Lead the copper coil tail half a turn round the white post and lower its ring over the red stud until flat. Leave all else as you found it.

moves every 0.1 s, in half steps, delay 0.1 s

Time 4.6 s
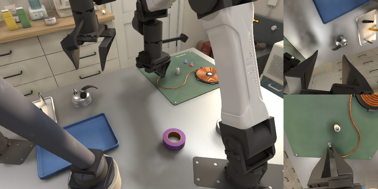C539 R515597398501600493562494422015 L457568370499600499401499516075

R504512500
hold
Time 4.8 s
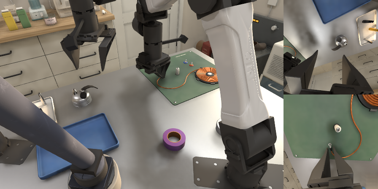C539 R515598398501600493563494422015 L457568370499600499401499516075

hold
R504510498
R504512498498500498485
hold
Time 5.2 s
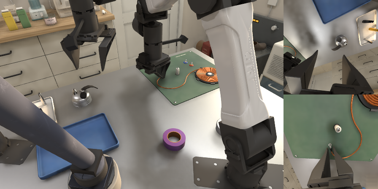C539 R515598398501600493563494422015 L457568370499600499401499516075

hold
hold
